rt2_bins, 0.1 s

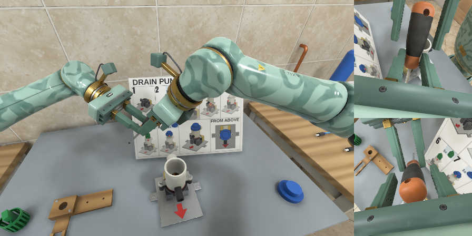R 474 117 238, 17 63 -76, 97 -26 -1, 58. L 483 147 221, -23 -85 -46, -96 26 1, 26. Base. Head 8 39. Camera 194 12 486, 77 10 -63, 13 -99 0

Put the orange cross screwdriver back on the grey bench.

0 128 126 130 128 128 128 121 128 128 128 128 128 128 216 128 128 128 128 128
